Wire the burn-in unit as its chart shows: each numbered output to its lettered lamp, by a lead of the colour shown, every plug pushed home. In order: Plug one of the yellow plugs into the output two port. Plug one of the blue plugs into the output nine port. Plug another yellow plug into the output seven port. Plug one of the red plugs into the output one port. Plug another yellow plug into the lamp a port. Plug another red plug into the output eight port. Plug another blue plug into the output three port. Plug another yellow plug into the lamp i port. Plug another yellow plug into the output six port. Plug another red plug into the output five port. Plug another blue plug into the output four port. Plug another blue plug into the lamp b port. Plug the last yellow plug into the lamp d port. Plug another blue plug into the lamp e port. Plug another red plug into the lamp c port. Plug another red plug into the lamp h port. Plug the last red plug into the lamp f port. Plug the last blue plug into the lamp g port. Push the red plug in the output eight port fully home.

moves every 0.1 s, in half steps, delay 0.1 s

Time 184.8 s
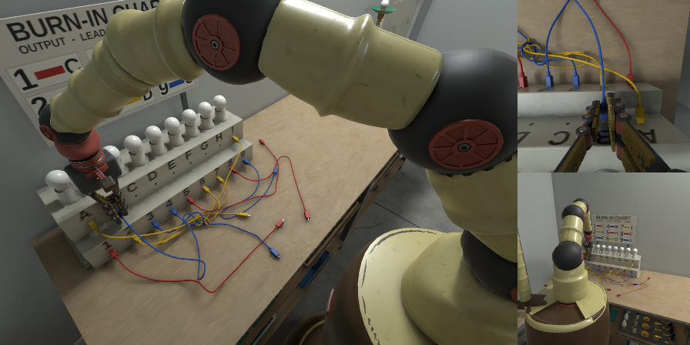C544 R413642353501600500435500424012e500519322

R489490511502500504500
R487490513
R485490515504500504500
hold
hold
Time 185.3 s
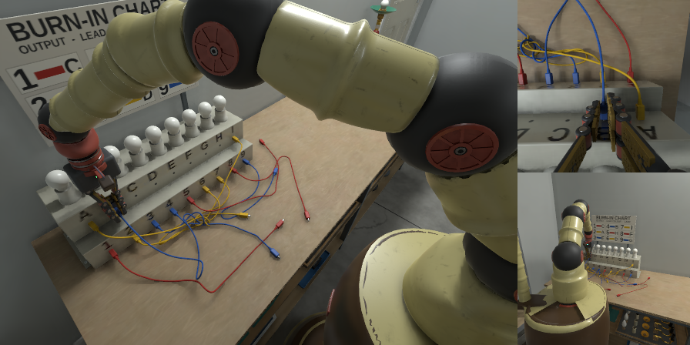C544 R412643354501600500435500424012e499521323

R500494502500500504500
R504496496500500502500
R506498495500500500500
hold
hold
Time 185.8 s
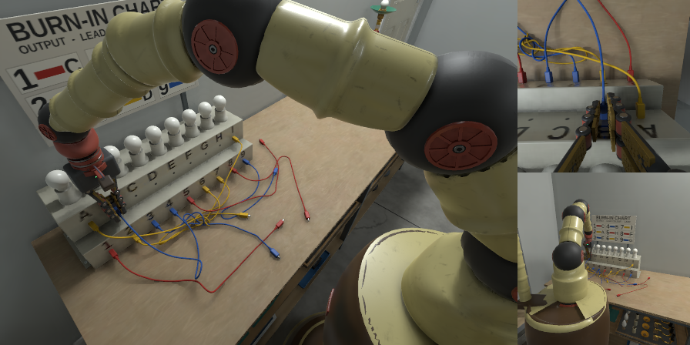C544 R412643354500600500435500424012e499520322

R504494498500500500500
hold
hold
hold
R504494498500500502513
hold
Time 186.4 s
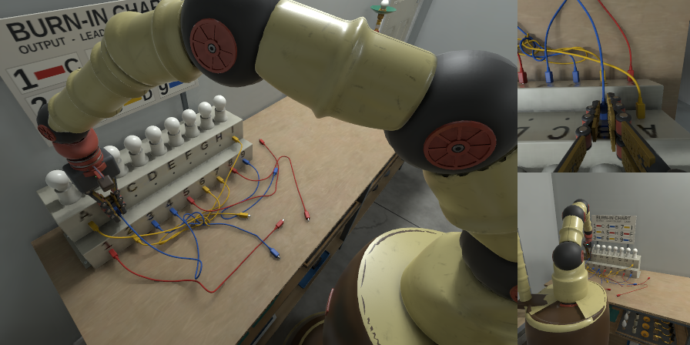C544 R412643354500600501435501424012e499520322

hold
hold
hold
hold
R504494500498500498500
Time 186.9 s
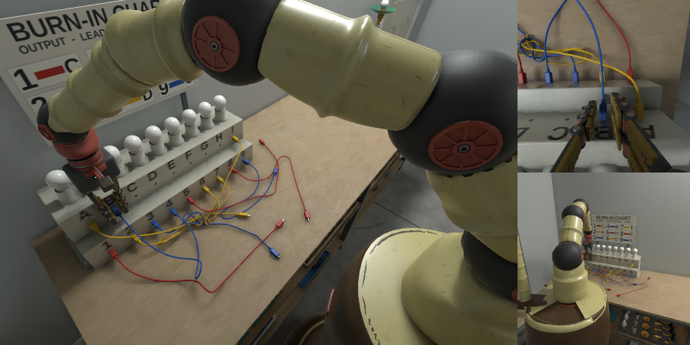C544 R412642354500600501435500424025e500520322

R508482495
R514466495
R526450500
R545450510500510500519
R578466523498536500500
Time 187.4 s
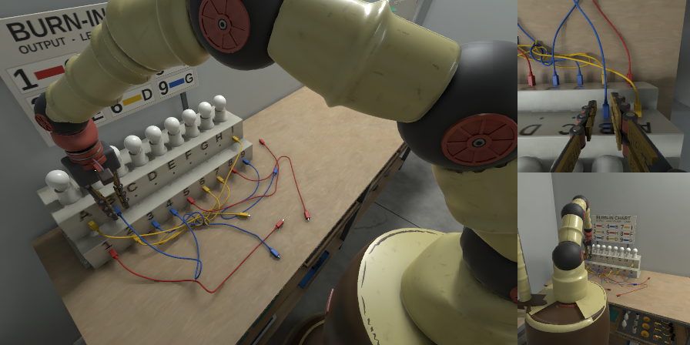C544 R416635353500600500435500424025e502515321

R604484531498562500500
R610496533498576500500
R604500531500582500500
R596504528500582498500
R590504526498582498500
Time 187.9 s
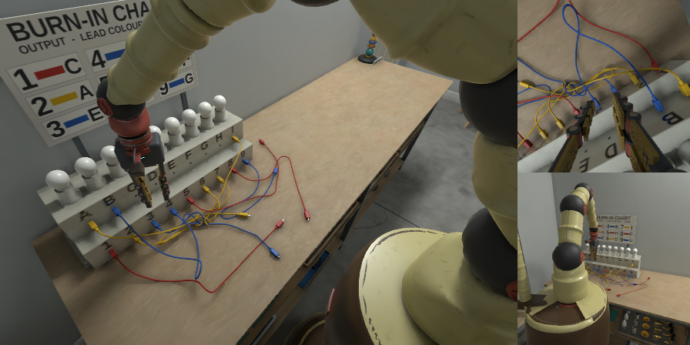C544 R441633361499600500403499476035e517501324

R586504525498582498500
R586502525500582498500
R586502525500582498500
R586502523500582500500
R586502525500580500500
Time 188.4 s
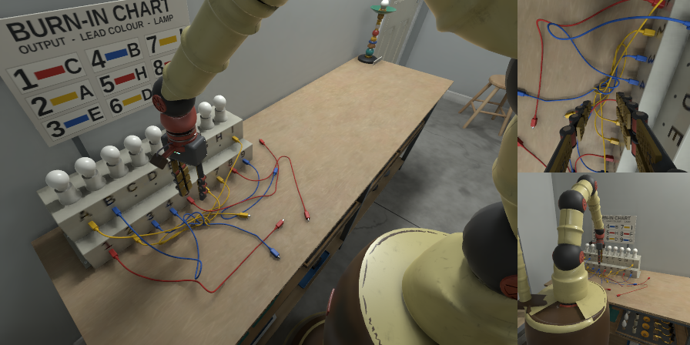C544 R464634367499600500413499549044e529493326

R586506525500580498500
R588514525500582498500
R584530523500582498500
R575556520500580500500
R555572515500572500500
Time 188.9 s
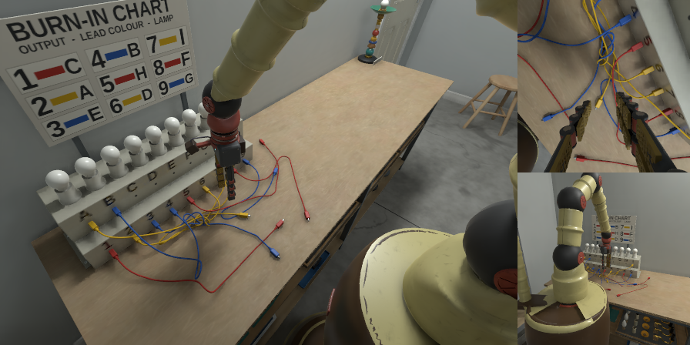C544 R486640374499600500470500595044e540490329

R529576508500556498500
R508558503500536498500
R502528498500518500500
hold
hold
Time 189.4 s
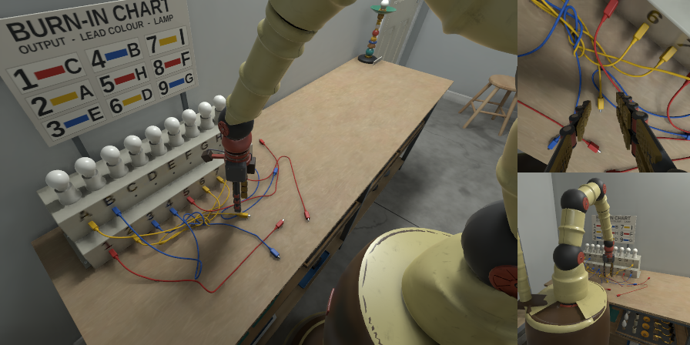C544 R491654375500600499507501600044e537498336

R502496498502498500500
hold
hold
hold
hold
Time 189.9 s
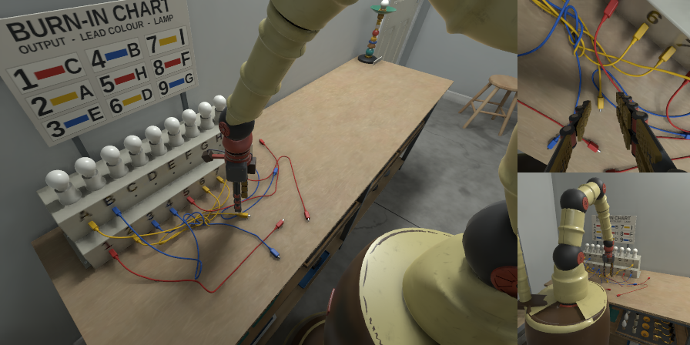C544 R492654375500600500506500600044e537497336

hold
R502496496
hold
R500496498
hold
R502498498500500500480
R504510496500502500500
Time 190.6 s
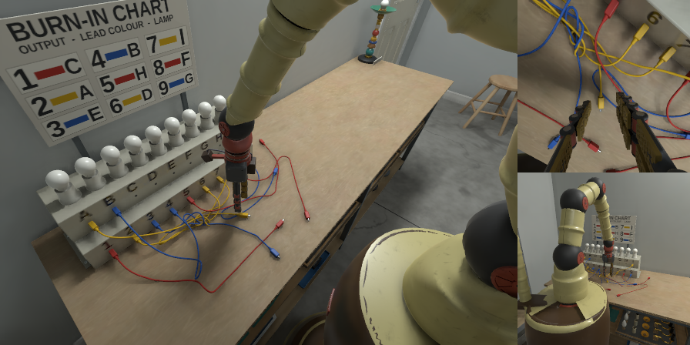C544 R492654375500600500506500600044e537497336

R505528492500506500500
R505544490500508500500
R505552492500506500500
R504548494500504500500
R504536496
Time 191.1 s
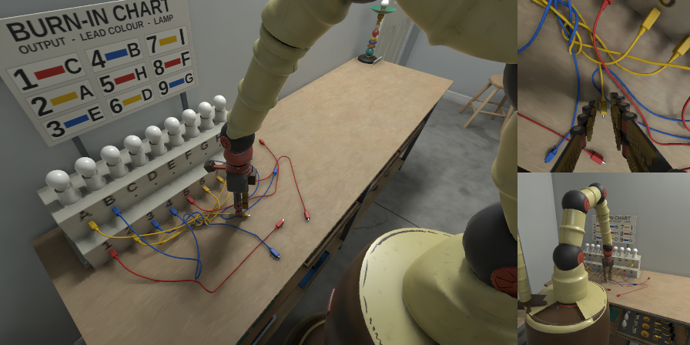C544 R492664374500600500511500599024e533503338

R502518498
hold
R500506498500500502476
R500504498
hold
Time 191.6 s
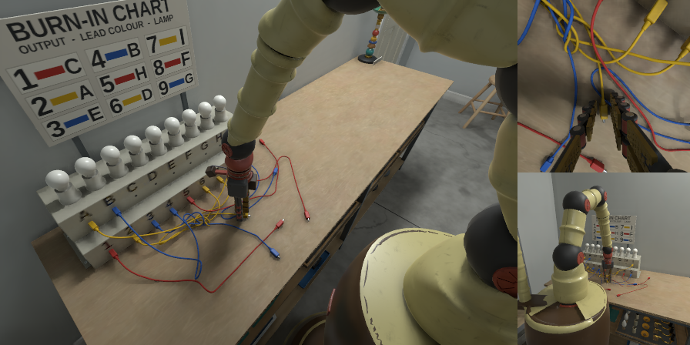C544 R493667374500600501512499599023e531506340

hold
hold
hold
hold
hold
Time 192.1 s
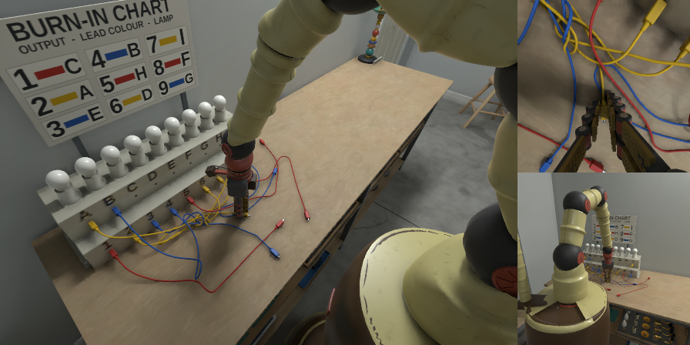C544 R492668374500600501512499599012e531506340

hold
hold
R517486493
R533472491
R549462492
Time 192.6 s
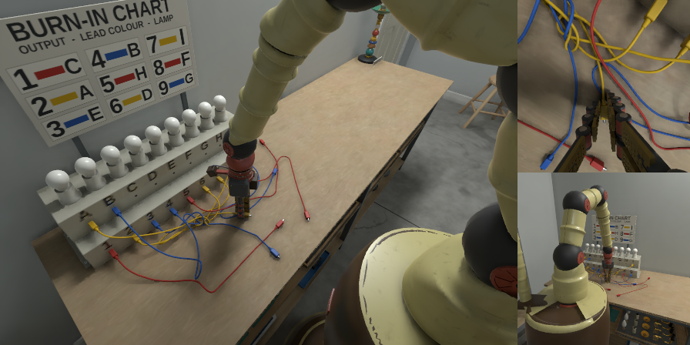C544 R494666373500600500511500599012e532505339

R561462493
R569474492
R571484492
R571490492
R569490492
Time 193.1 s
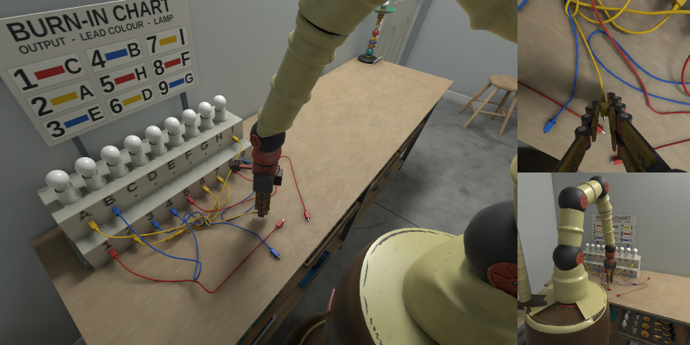C544 R511660371499600500511500599013e543497337

R567490492
R557492493
R533494495
hold
R500496498
